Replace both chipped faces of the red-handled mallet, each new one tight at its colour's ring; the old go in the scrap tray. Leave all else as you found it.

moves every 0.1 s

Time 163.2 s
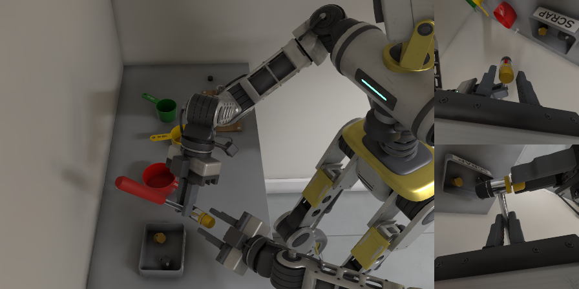C548 R483695382479582447569474432011e513694465 L495704383430526567452553430037e601681323

L500499500537486464500
L500500500537486464500
L500500500537486464500
L500500501537486465500
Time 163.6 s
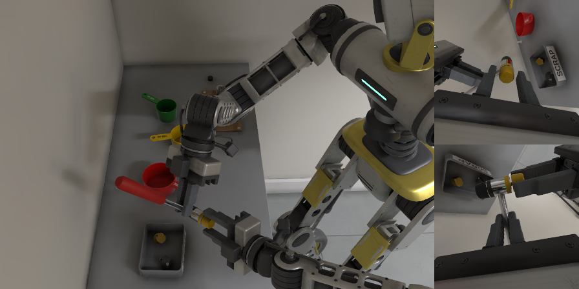C548 R483695382479582447569474432011e513694465 L495703383431526567506595469037e600675321

L500500500537486465500
L501500500537486464500
L500500500537486464500
L500500500537486465500
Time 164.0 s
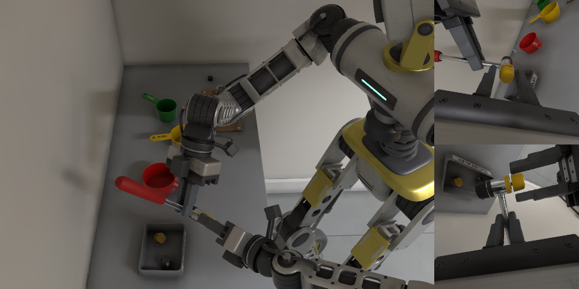C548 R483695382479582447569474432011e513694465 L495704383431526567556578527037e598670320

L500500500537486465500
L500499500537486464500
L500499501537486464500
L500500501537486465500
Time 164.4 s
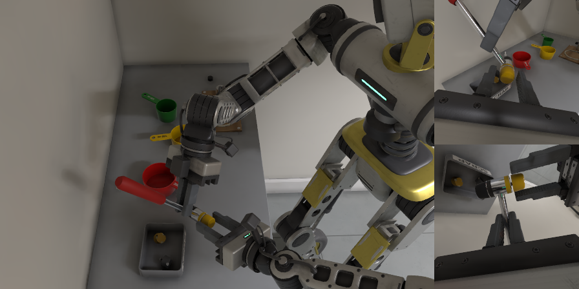C548 R483695382479582447569474432011e513694465 L495703383431526567571513569037e596665320

L500500500537486465500
L500500500537486465500
L500500500537486465500
L501500500537487464500e492483502
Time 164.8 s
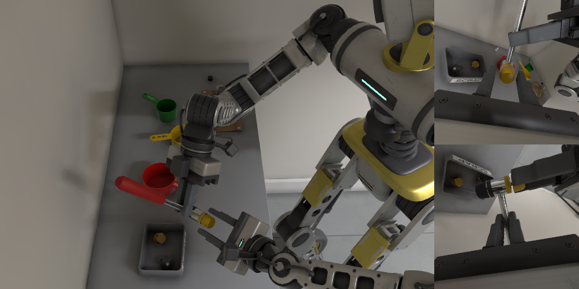C548 R483695382479582447569474432011e513694465 L495704383431526567543440568037e594660320

L501499500537487464500
L500499500537486465500
L500500500529489473500
L500500500514495487500
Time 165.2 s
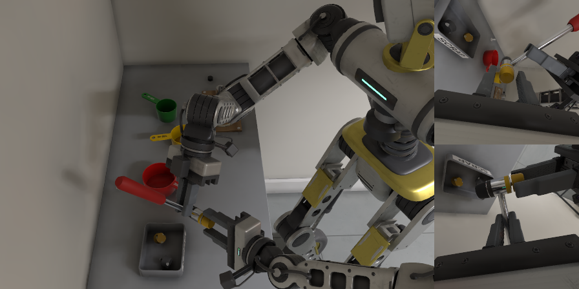C548 R483695382479582447569474432011e513694465 L495703383431526567498406534037e591654321

hold
hold
L500500500499500500463
hold
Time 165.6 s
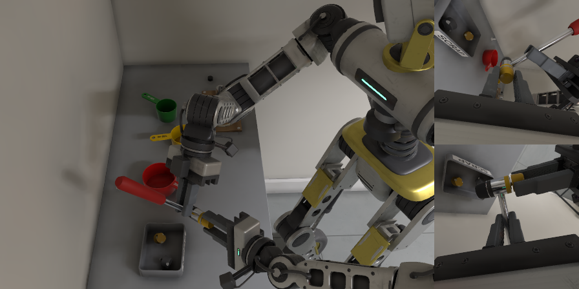C548 R483695382479582447569474432011e513694465 L495703382431526567496406533025e591653321

L500500501
hold
L500500501492503508500
L500500501477509523500
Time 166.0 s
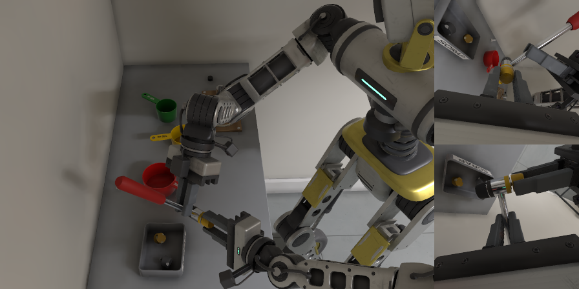C548 R483696382479582447569475432011e513694465 L495703383431526567507409542024e591654321

L500500500466513533500
L500500500463514535500
L500500500463514535500
L500500500463514536500
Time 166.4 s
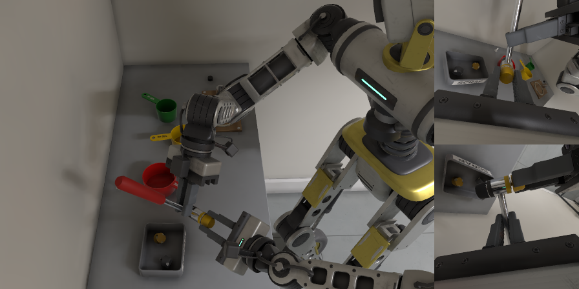C548 R483696382479582447569474432011e513694465 L495703383431526567556461573024e594659320

L500501500463514536500
L500501500462514535500
L500500500462514535500
L500500500463514535500
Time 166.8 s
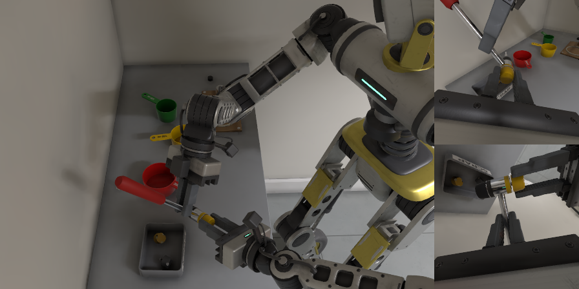C548 R483696382478582447569474432011e513694465 L495703383431526567572537559024e596665320

L500501500463514535500
L500501500463514536500
L500500500463514536500
L500500500463514535500
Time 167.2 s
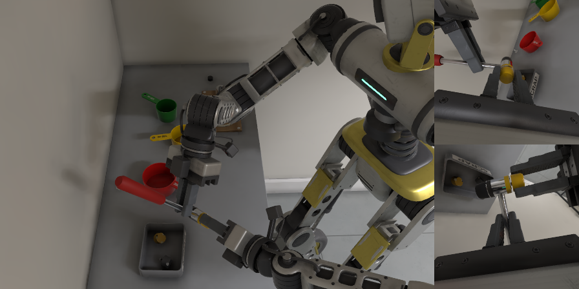C548 R483695382478582447569474432011e513695465 L495703383431526567543590509024e598671320

L499500500463514535500
L499500500462514535500
L499500500462514536500
L500500500463514536500
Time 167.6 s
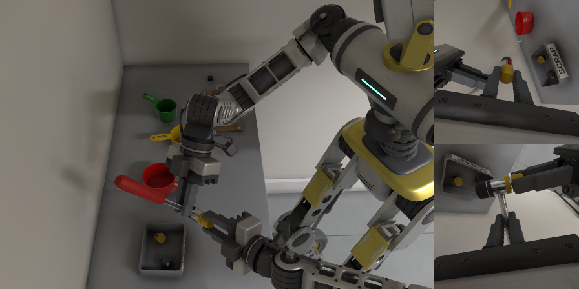C548 R483695382478582447569474432011e513695465 L495704383431526567487587453024e600676321

L499500500463514535500
L499500500463514535500e501509503
L499500501463514536500
L499499501463514536500
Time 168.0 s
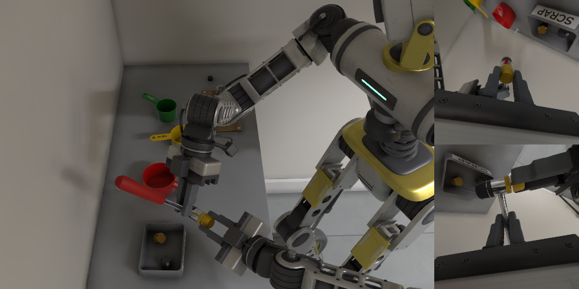C548 R483695382478582447569474432011e513695465 L495704383431526568440531427024e601682323

L500499500463514536500
L500499501463514536500
L500500501463514536500
L499499501463514536500
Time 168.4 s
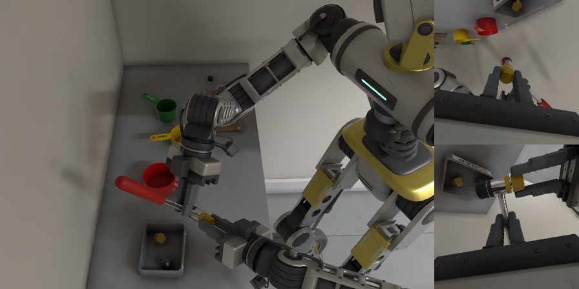C548 R483695382479582447569474432011e513694465 L495704383431527567429455445024e602688325

L500499501463514536500
L500499501463514536500
L500500501463514536500e500508505
L500500501463514536500
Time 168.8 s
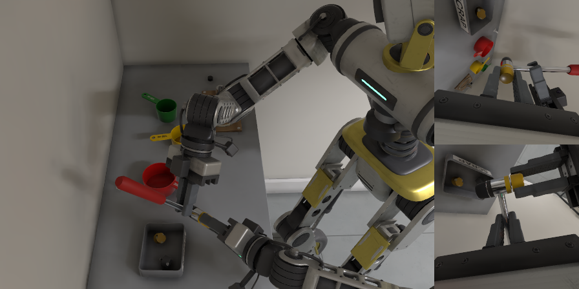C548 R483695382479582447569475432011e513694465 L495704383431526567463407498024e603692328

L500500501463515536500
L500500501463515535500
L500500501471511527500
L500500500486505513500
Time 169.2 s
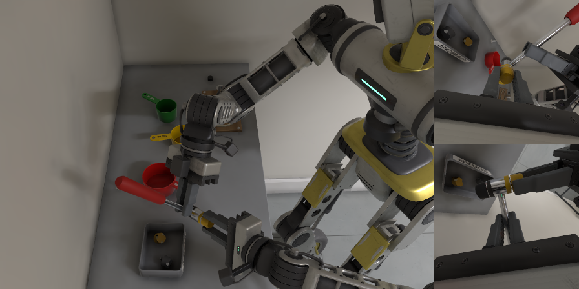C548 R483695382479582447569474432011e513694465 L495703383431526567509411544024e603696330

hold
hold
L500500501500500500513
hold
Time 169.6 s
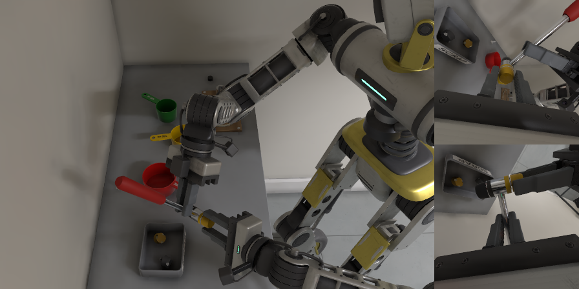C548 R483696382479582447569474432011e513694465 L495703383431526567510411545037e603696331

hold
hold
L500500500502499498500
L500500500515494485500
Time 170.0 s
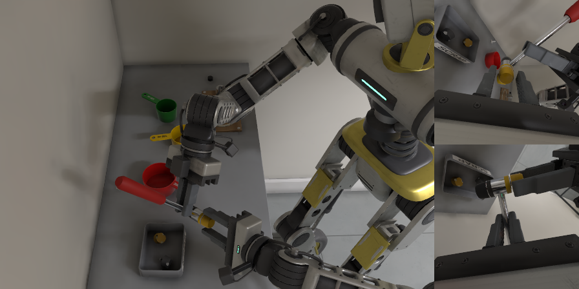C548 R483695382479582447569474432011e513694465 L495704383431526567505409541037e603696331

L500500499529489472500
L500500499536487466500e499490493
L500500500538486464500
L500500500538486464500
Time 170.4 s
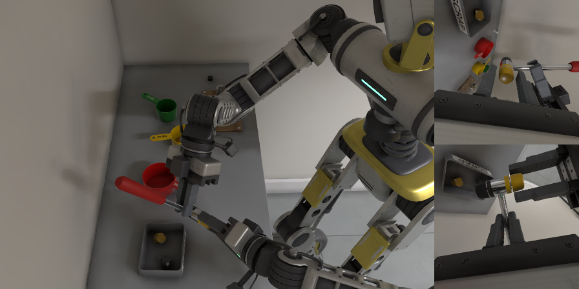C548 R483696382479582447569474432011e513695465 L495704383431526567454412486037e603692328

L501500500537486464500
L501500500537486464500
L500499500537486464500
L500500500537486464500
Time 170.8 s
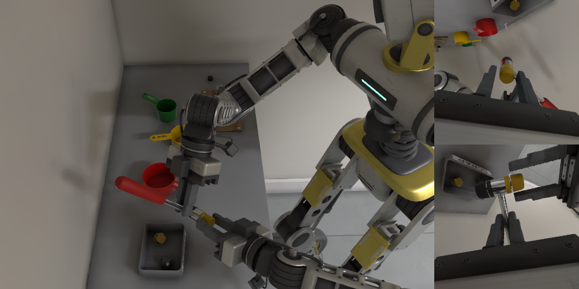C548 R483695382479582447569474432011e513695465 L495703383431526568428469438037e602688326

L500500499537485464500
L500500500537485464500
L500499501537486465500e497485494
L500500500537486465500
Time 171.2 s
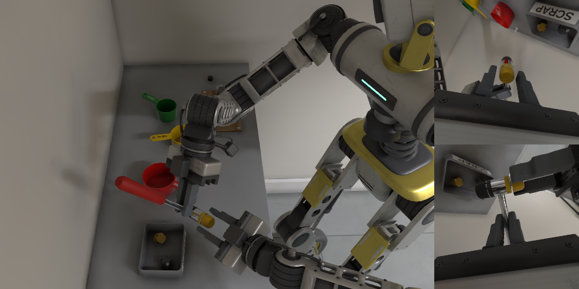C548 R483696382479582447569474432011e513695465 L495703383431526567447544428037e601682323

L500500499537486464500
L501500500537486464500
L501500500537486464500
L500500501537486465500
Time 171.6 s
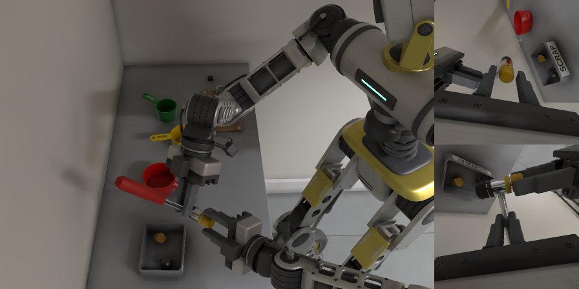C548 R483695382479582447569474432011e513695465 L495704383431526567499593462037e600676321

L500500500537486465500
L500500500537486464500
L500499500537486464500
L500499500537486464500
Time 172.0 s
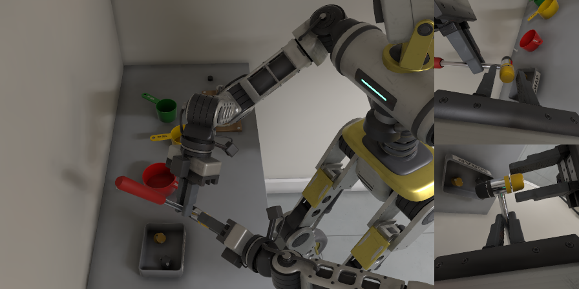C548 R483695382479582447569474432011e513695465 L495703383431526567551583520037e598671320

L500500501537486465500
L500500500537486465500
L500500500537486464500
L500500500537486464500
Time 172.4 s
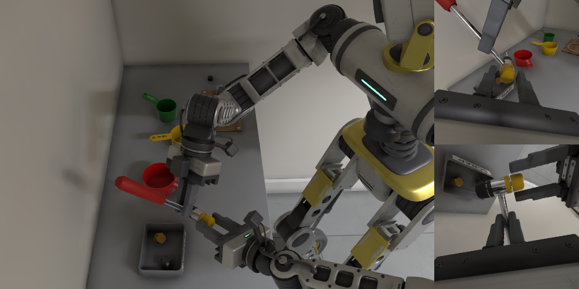C548 R483695382479582447569474432011e513695465 L495704383431526567572522566037e596666320

L500500501537486465500
L501500501537486465500
L500500500537486465500
L500499500537487464500
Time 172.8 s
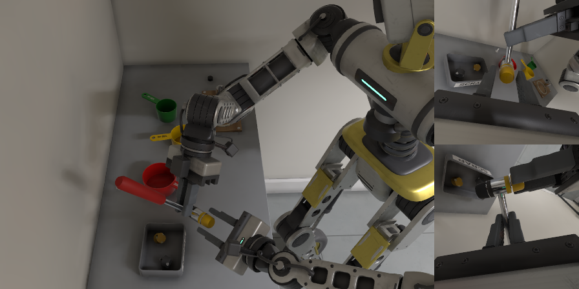C548 R483695382479582447569474432011e513695465 L495704383431526567548448570037e594661320

L500499500537487464500
L500500500537486465500
L500501500534487467500
L500500500521492479500
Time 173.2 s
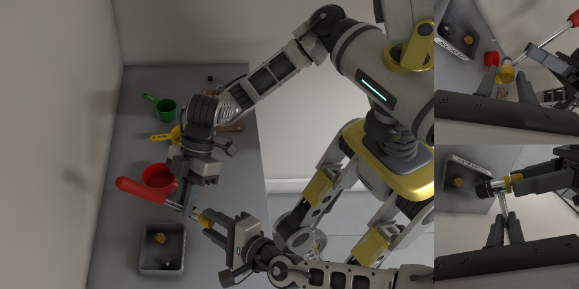C548 R483695382479582447569474432011e513695465 L495704383431526567499407536037e592655321

L500499500507497493500
hold
L500500500500500501463
hold
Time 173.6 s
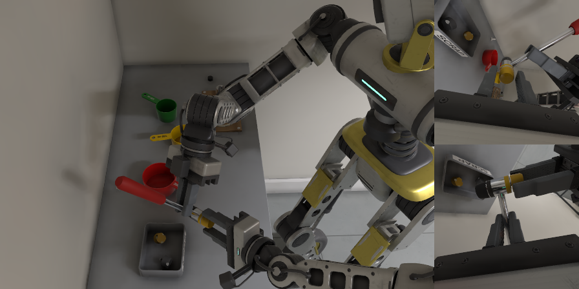C548 R483696382479582447569474432011e513695465 L495704383431526567497406533025e591655321

hold
hold
L501500500497501502500
L500500500484506514500
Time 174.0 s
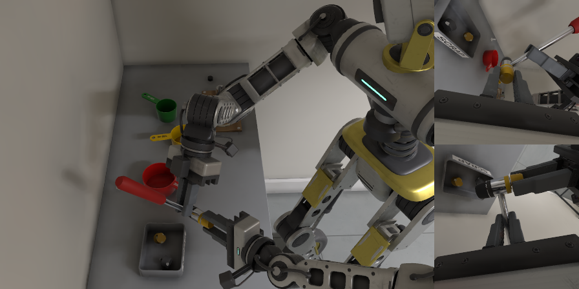C548 R483695382479582447569474432011e513695465 L495704383431526567501407538024e591655321

L500500500471511528500
L500500500465514534500
L501500500463514535500
L500500500463514535500
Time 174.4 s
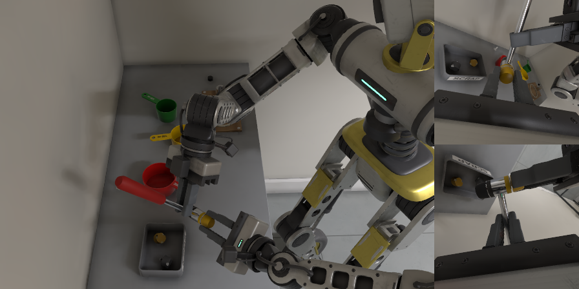C548 R483695382479582447569474432011e513695465 L495704383431526567551451571024e594659320

L500500500464514535500
L500500500464514535500
L500500500463514535500
L500500500463513535500
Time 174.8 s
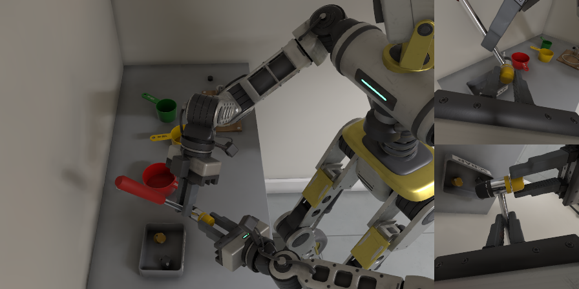C548 R483695382479582447569474432011e513695465 L495703383431526567572526564024e596665320

L500500500464513535500
L500500500464514535500
L500500500463514535500
L500500500463513535500
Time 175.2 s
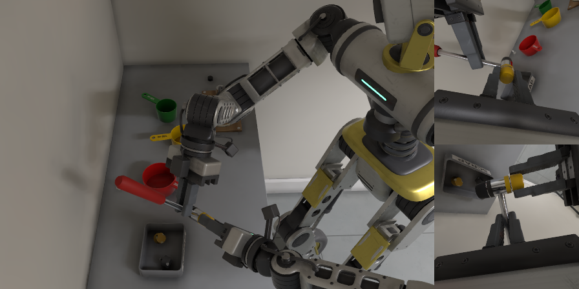C548 R483695382479582447569474432011e513695465 L495704383431526567550584519024e598670320

L500500500463513535500
L500500500463514535500
L500500500463514535500e502509502
L500500500464514535500
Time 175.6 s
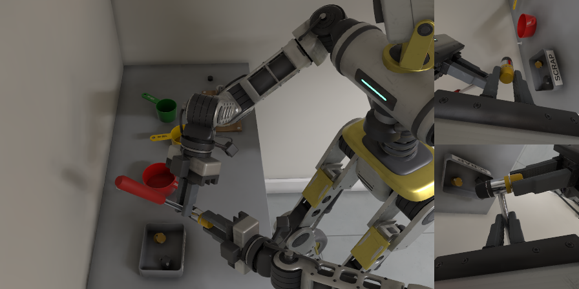C548 R483695382479582447569474432011e513695465 L495704383431526568498593462024e599675321

L500500500464513535500
L500500500463513535500
L500500500463514535500
L500500500463514535500
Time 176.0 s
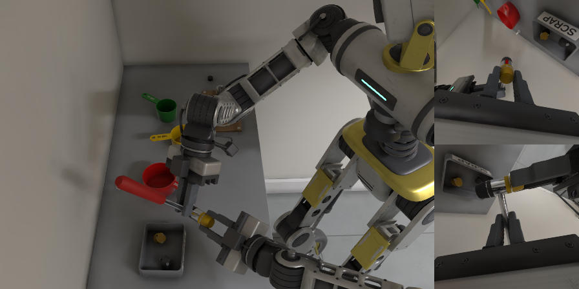C548 R483695382479582447569474432011e513695465 L495704383431526568447545428024e601681323

L500500500464513535500
L500500500464513535500
L500499500463514535500
L500499500463514535500
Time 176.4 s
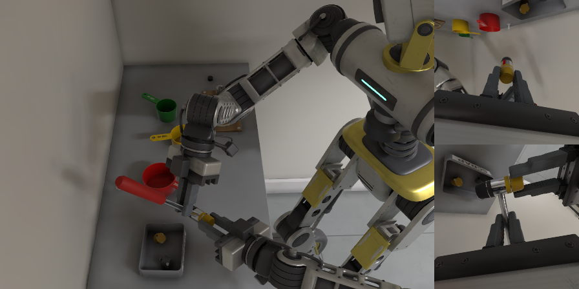C548 R483695382479582447569474432011e513695465 L495704383431526567428471437024e602687325

L500500500464514535500e501508504
L500500500464514535500
L500500500463514535500
L500500500463514536500
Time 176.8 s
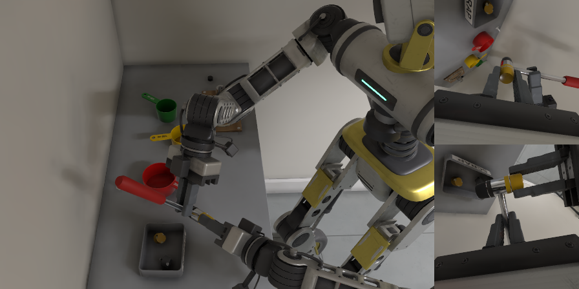C548 R483695382479582447569474432011e513695465 L495704383431526567451414484024e603691327

L500500500466513533500
L500500500478508521500
R500500500501500499500
hold
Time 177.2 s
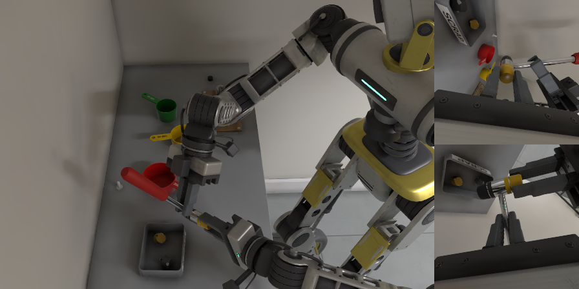C548 R483695382478582447569474432011e513695465 L494704382430527567473404510024e603694329

hold
L501498502499501501515
hold
hold
L501500501500501501500
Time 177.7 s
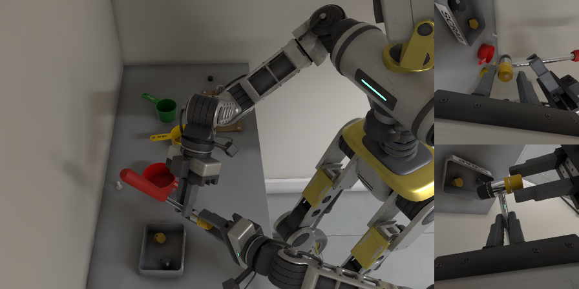C548 R483696382479582448569474432010e513694465 L495704383431527567474404511039e603694329

L502500499
L505498496
L513495488500500500504
L522492479
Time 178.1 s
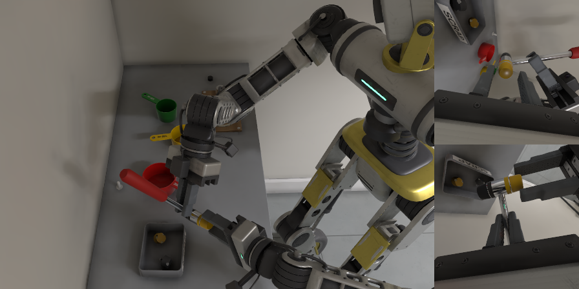C548 R483696382479582448569474432010e513694465 L497703380431526567474404511043e606693328

R500499502499501500500 L529489472500500500512
R499500504499502499500 L534487468
R497502513499507497500 L531488471500500500505
R494505526499515493500 L522491480
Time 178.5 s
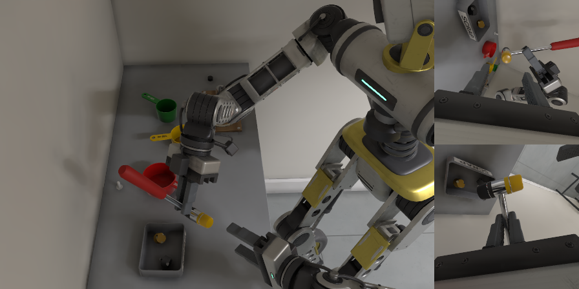C548 R483696384478582448565472429010e513696466 L511698367431526567474404511060e620689323

R490508540498522489500 L512495489
R488510551496528486500
R487511557495532485500
R487512558496533485500e509515534
